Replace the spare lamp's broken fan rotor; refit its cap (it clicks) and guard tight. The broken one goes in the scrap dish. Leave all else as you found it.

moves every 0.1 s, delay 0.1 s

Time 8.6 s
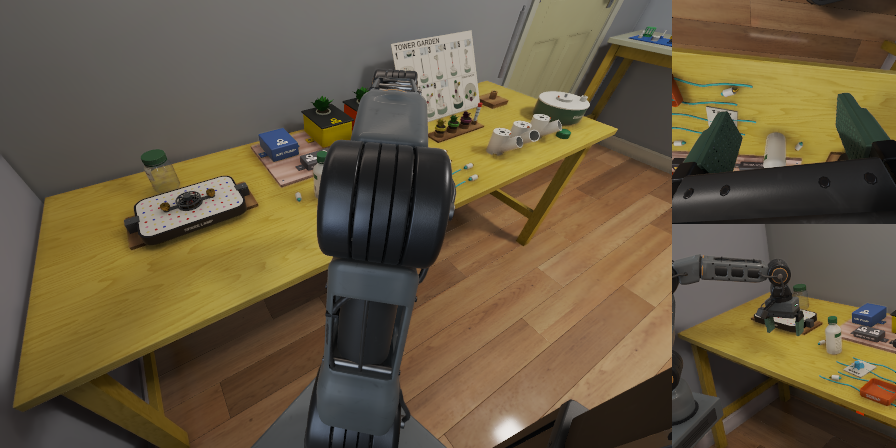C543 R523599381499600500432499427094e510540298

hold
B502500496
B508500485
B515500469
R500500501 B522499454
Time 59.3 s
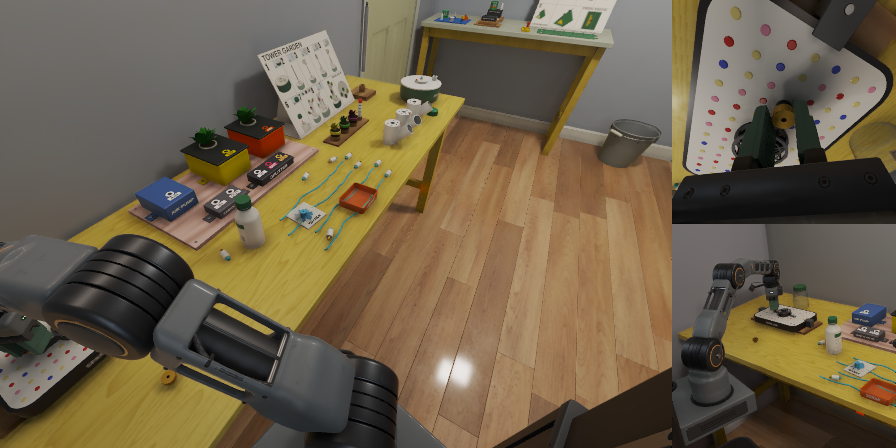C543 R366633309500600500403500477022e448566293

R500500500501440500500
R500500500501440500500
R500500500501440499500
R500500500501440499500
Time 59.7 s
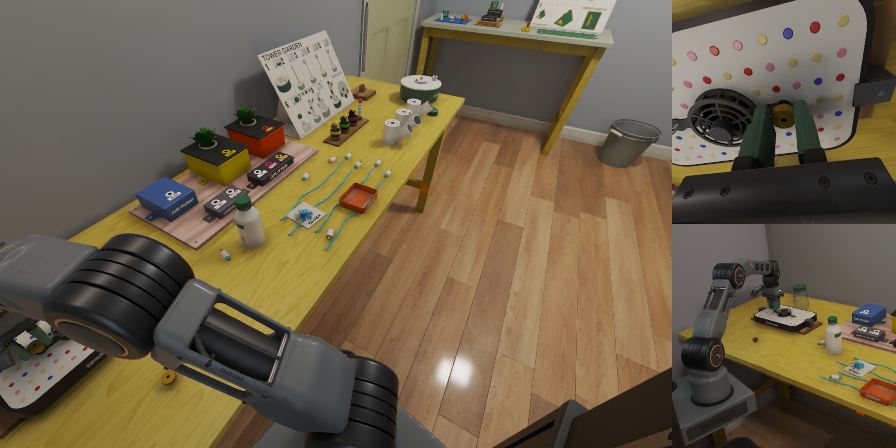C543 R366633309499600500457500410022e448566293

R500500500501440499500
R500500500500440499500
R500500500500440499500
R500499500500440500500
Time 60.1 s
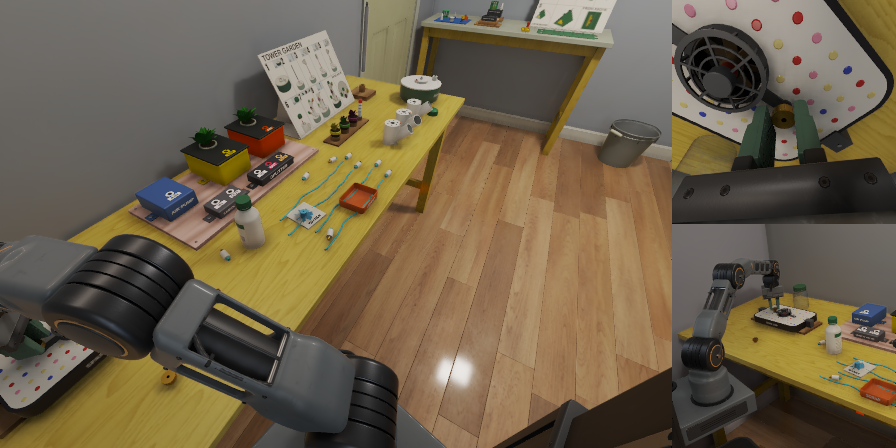C543 R366633309500600500544500410022e448566293

R500499500500440500500
R500499500500440500500
R500498500500440500500
R500498500500441500500
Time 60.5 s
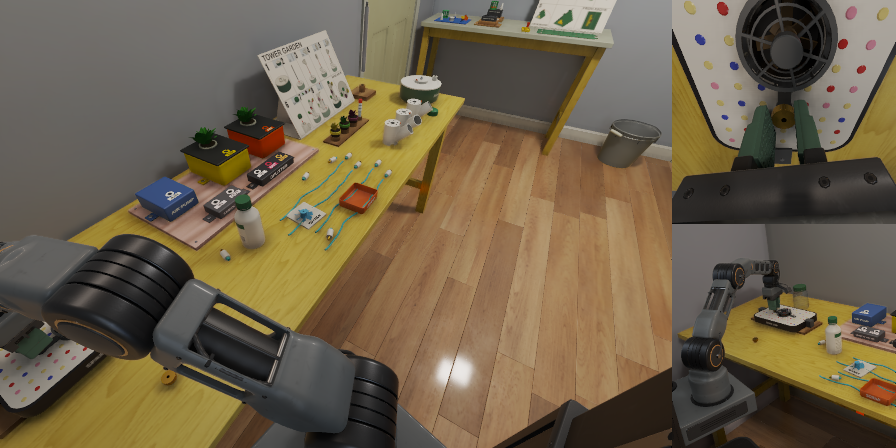C543 R366633309500600500598500479022e448566293

R500497500501440500500
R500497500501440500500
R500497500500440500500
R500497500500444500500
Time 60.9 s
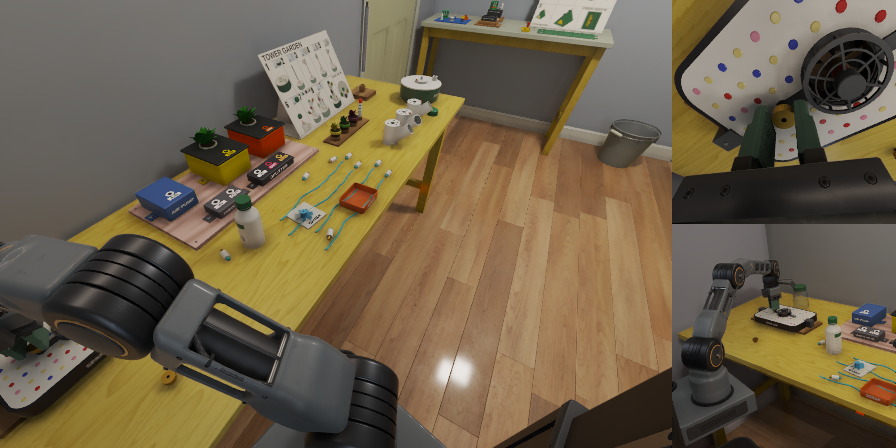C543 R366633309500600500578500563022e448566293

R500497500500465500500
hold
R500497500500498500500
hold
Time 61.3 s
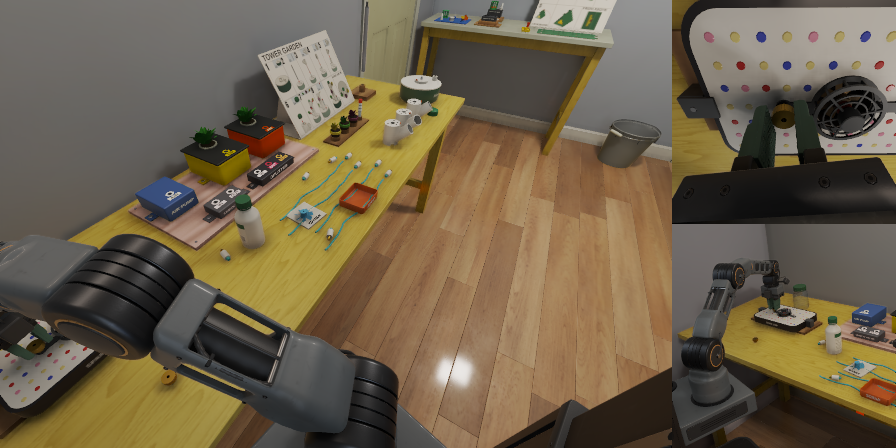C543 R366633309500600500535500594022e448566293

hold
R500498500500501500510
R500499500500505500505
R500499500500526501500
R500499500500547501500
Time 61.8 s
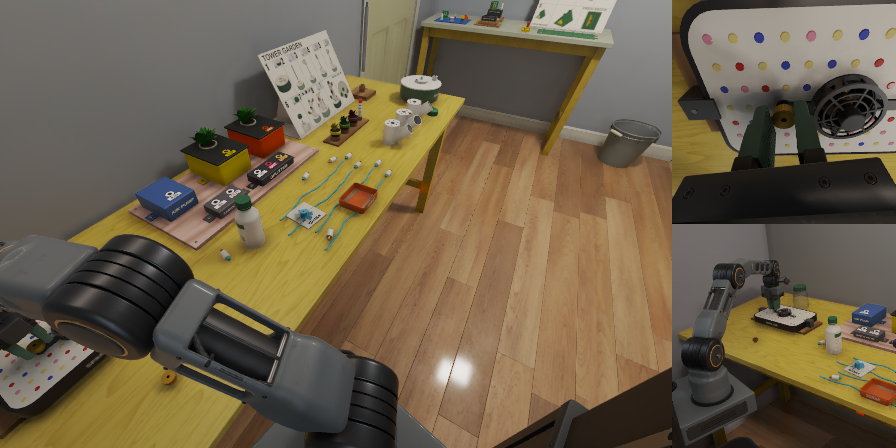C543 R366633309500600500542500591025e448566293

R500501500500558500500
R500501500500560500500
R501500500500559500500
R501500500499560500500
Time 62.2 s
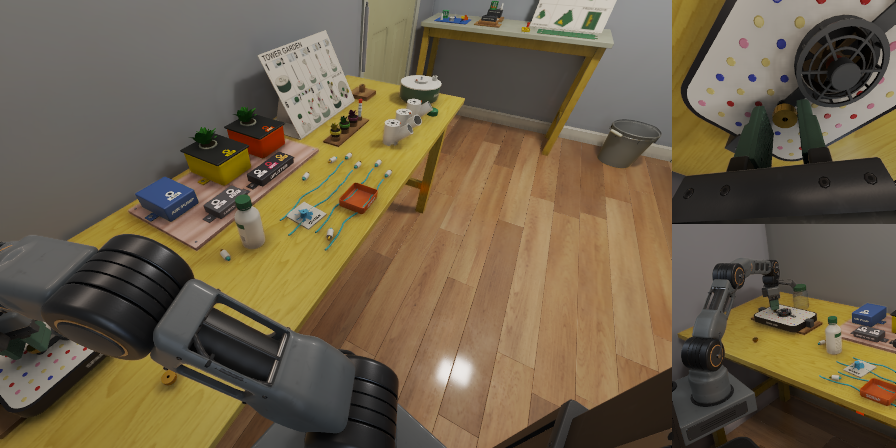C543 R366632309500600500596500528027e448566293

R500501500499560500500
R500500500500559500500
R500500500500560501500
R500500500500560501500
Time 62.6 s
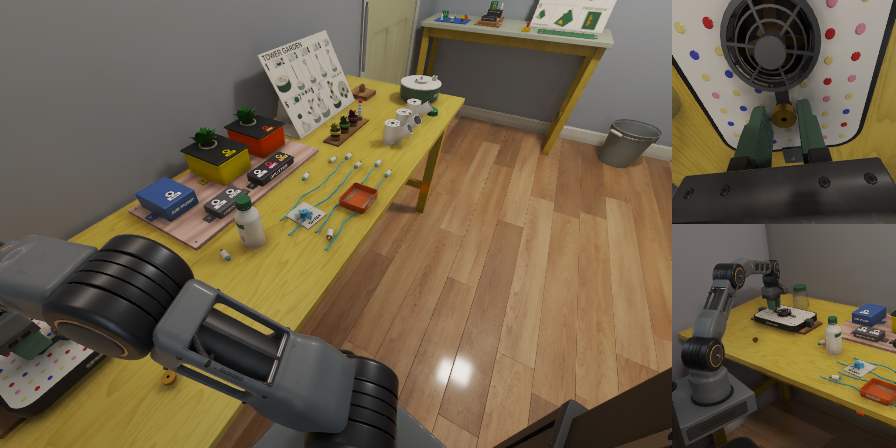C543 R366633309500600500582500443027e448566293

R500500500500560500500
R500500500499560500500
R500500500499559501500
R500499500500560500500
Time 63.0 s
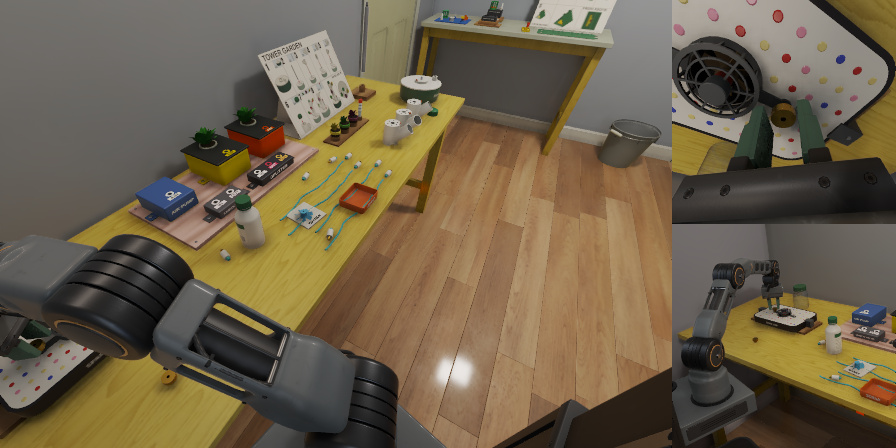C543 R366633309500600500506500400027e448566293

R500500500500560500500
R500500500500560501500
R501500500500560501500
R500500500499560500500
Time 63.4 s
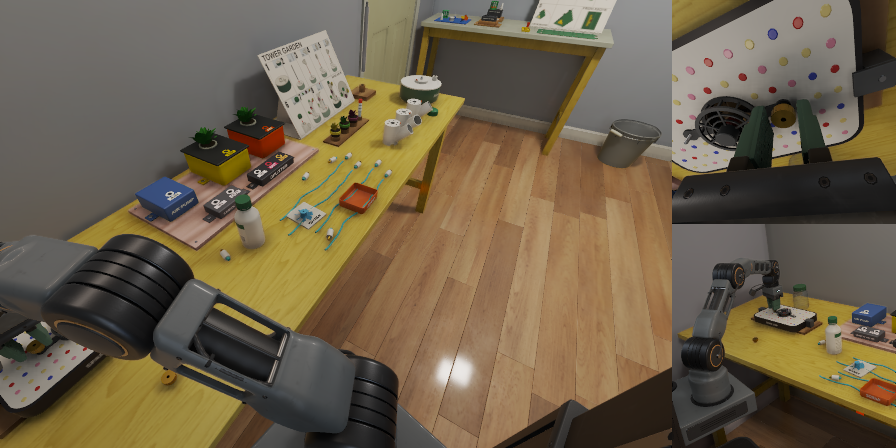C543 R366633309500600500425500433027e448566292

R500500500499559500500
R500500501500560501500
R500499500500560501500
R500500500500560500500
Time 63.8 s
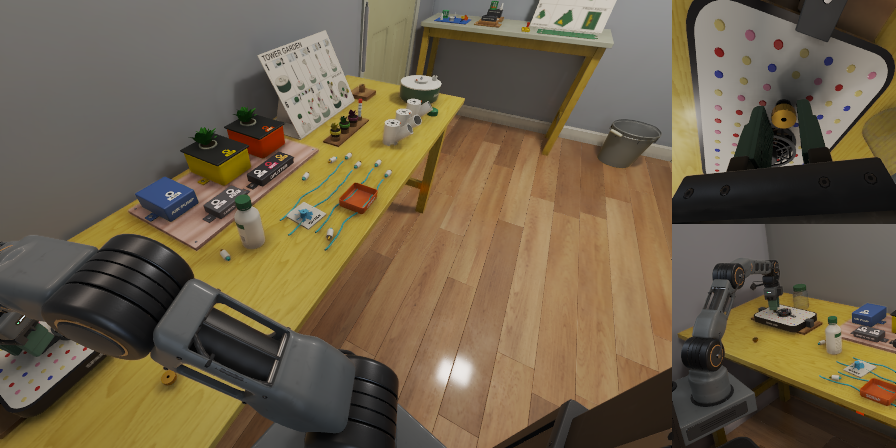C543 R366633309500600500401500516027e448566293

R500500500500560500500
R500500500500559501500
R500500500500559501500
R500500500499556501500
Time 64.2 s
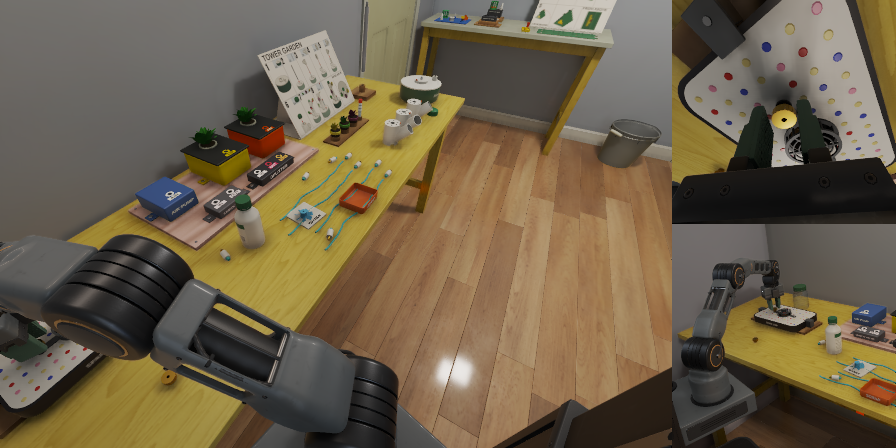C543 R366633309500600500451500587027e448566293

R500500500499536500500
R500500500500513500500
hold
hold
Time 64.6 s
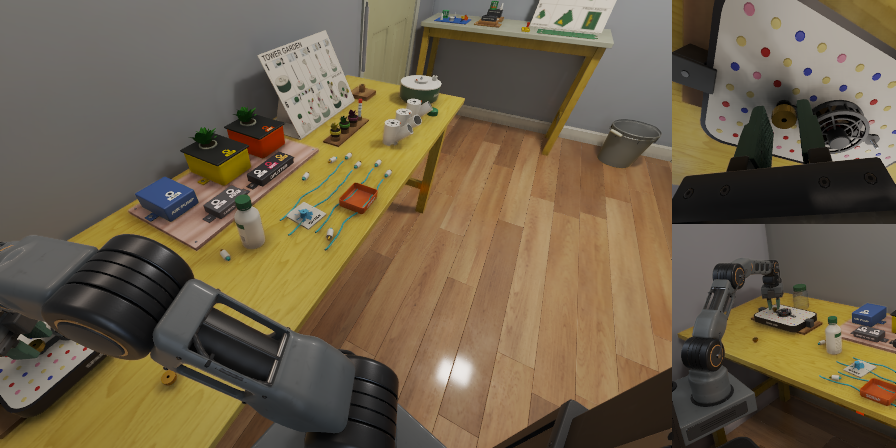C543 R366633309500600500493500600027e448566293

R501500500500499500492
R501501500
R500501501500499500500
R500500501500495500500
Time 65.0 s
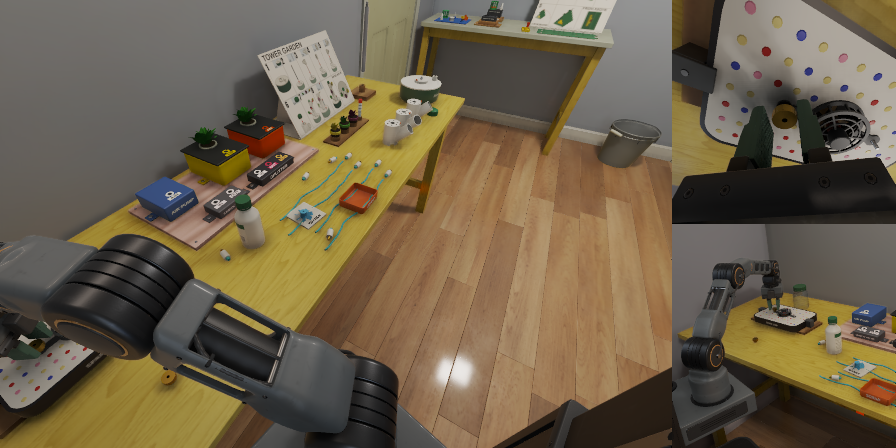C543 R366633309500600500492500600026e448566293

R500500500500474500500
R500500500500452500500
R500500500500443499496
R500500500501441499500
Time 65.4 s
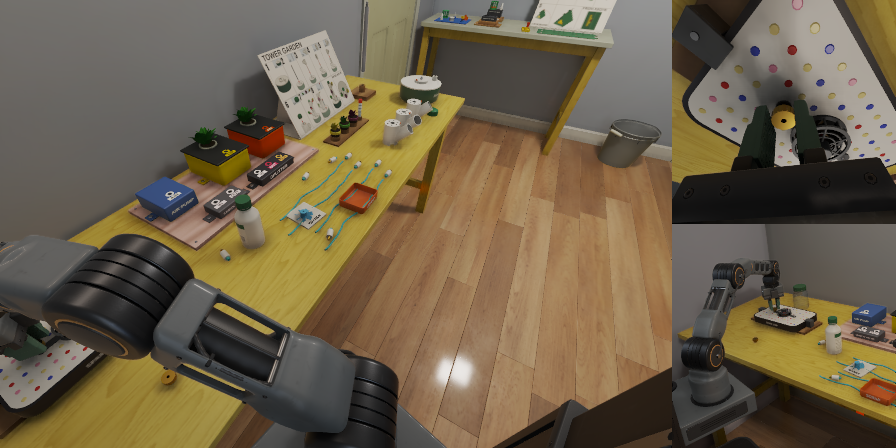C543 R366633309500600500446500584022e448566293

R500500500500441500500
R500500500500440500500
R500500500500440500500
R500500500501440500500
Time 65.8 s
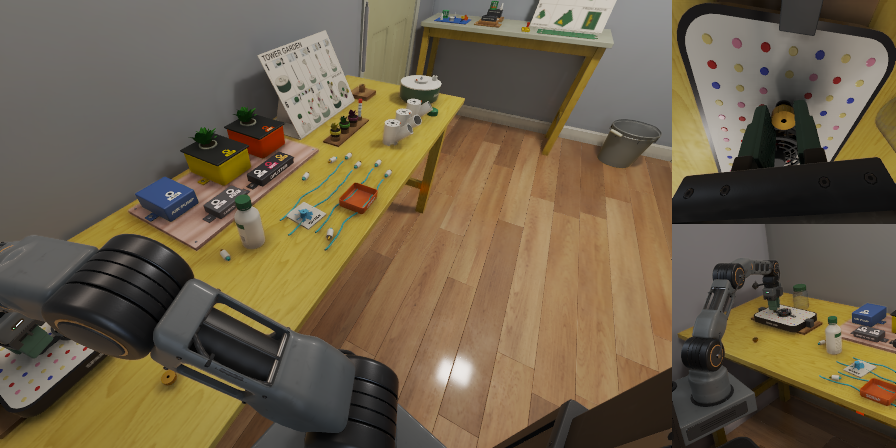C543 R366633309500600500401500511022e448566293

R500500500501440499500
R500500500500440499500
R500499500500440499500
R500499500500440500500
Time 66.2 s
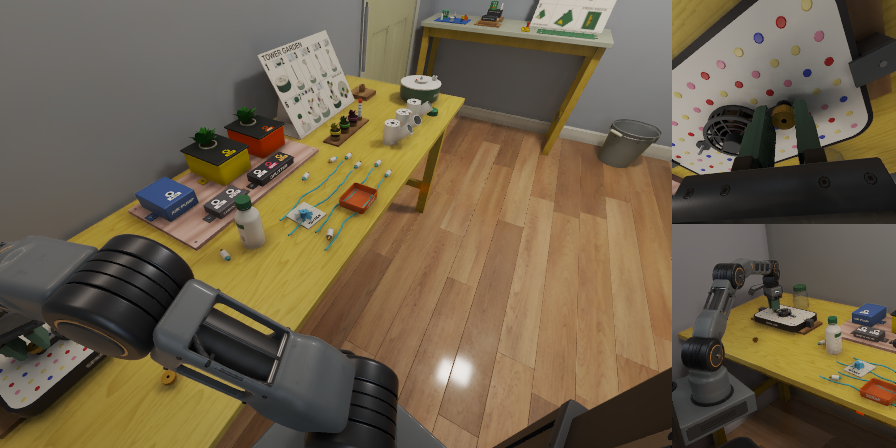C543 R366633309500600500430500429022e448566293

R500499500500440500500
R500499500501441500500
R500499500501440500500
R500499500501439499500
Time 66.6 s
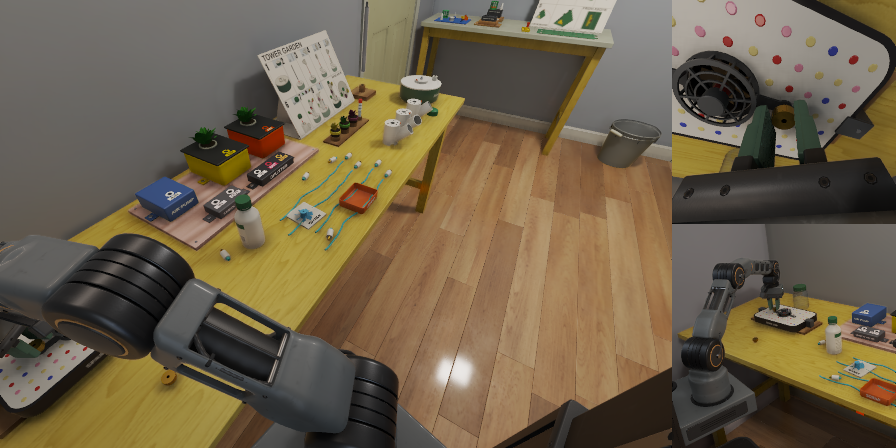C543 R366633309499600500511500401022e448566293

R500499500501439499500
R500499500501440500500
R500498500500441500500
R500498500500441500500
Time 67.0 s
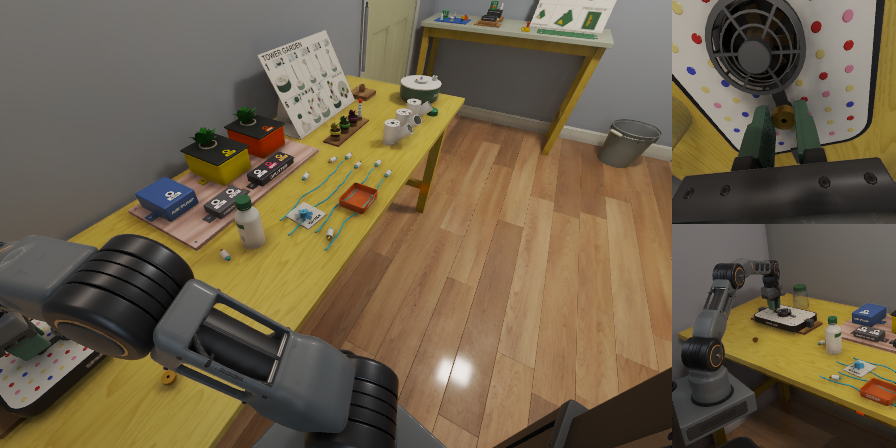C543 R366633309500600500585500447022e448566293

R500497500500440500500
R500497500501440500500
R500499500501440500500
R500500500500441499500
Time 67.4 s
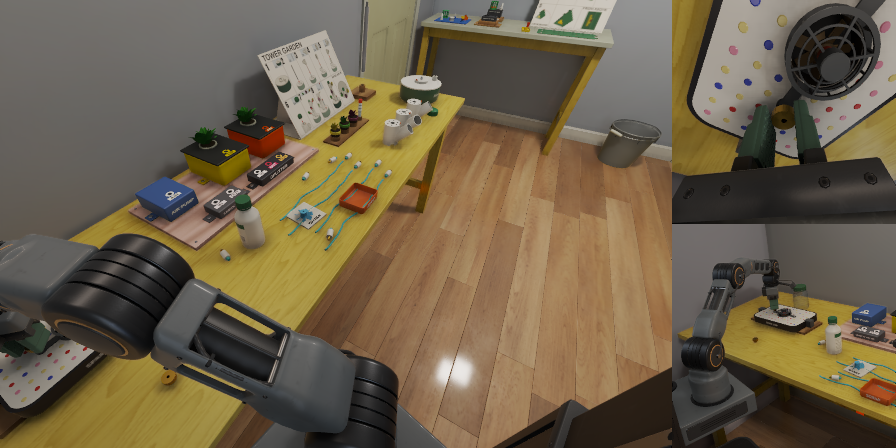C543 R366632309500600500594500534022e448566293

R500500500500441499500
R500500500500444500500
R501500500500465500500
R500500500500487500500
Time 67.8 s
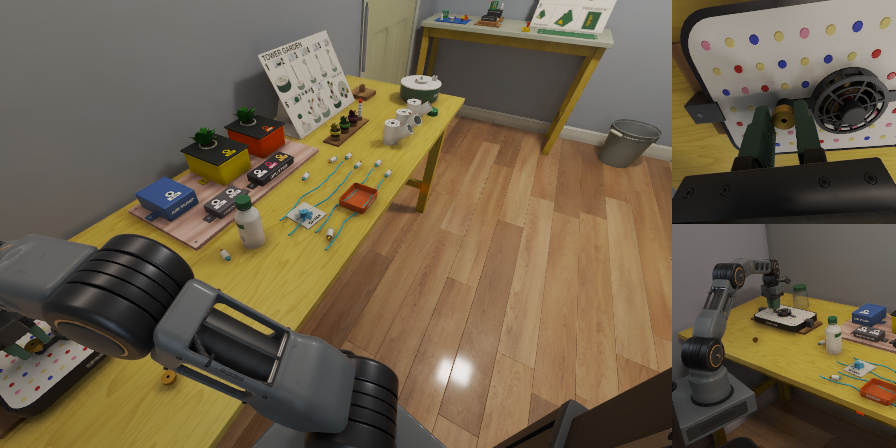C543 R366632309500600500539500592022e448566293

R500500500
hold
R500499500500501500504
R500498501
R500497500500500500500
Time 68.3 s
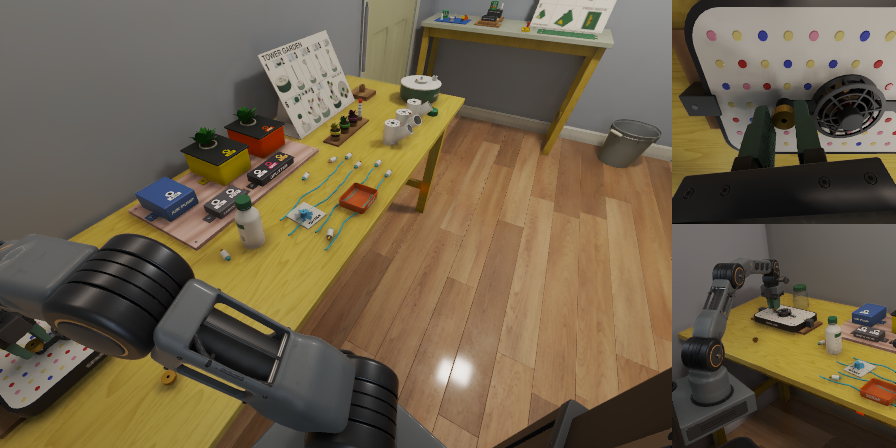C543 R366632309500600500535500594022e448566293

hold
R500497500
R500494500
R501490500500504500500
